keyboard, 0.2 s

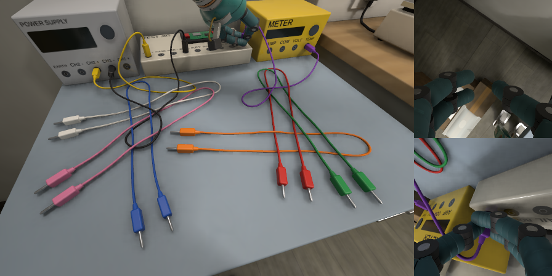R 90 172 449, 55 67 51, -83 35 44, 0, tips 0 -7 144, 12 -4 141, -12 14 148. L -496 -4 148, -34 94 5, 66 19 72, 18, tips 0 18 146, 12 -18 147, -12 -17 147. Base. Head -15 52. Camera 237, 0 79 61, 100 0 0

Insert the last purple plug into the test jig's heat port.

R> thumb 0 -8 3 index 0 5 1 middle 0 9 2 L> x1
